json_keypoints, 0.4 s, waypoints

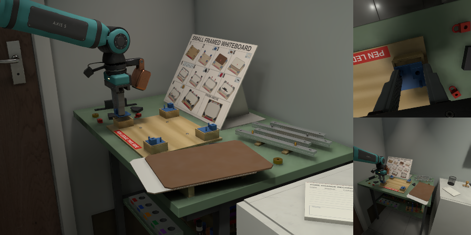R 607 71 863, 0 0 -100, 10 99 0, 32. Base. Camera 58 -1116 1258, 52 80 -32, 83 -56 -5
{"arm": {"points": [606.9, 70.8, 982.7, 603.9, 44.6, 862.7, 609.3, 96.8, 862.6]}, "base": [0.0, 0.0, 0.000]}

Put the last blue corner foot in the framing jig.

{"arm": {"points": [606.8, 70.8, 977.4, 604.2, 49.3, 857.5, 608.6, 92.0, 857.4]}, "base": [-0.2, 0.0, 0.000]}
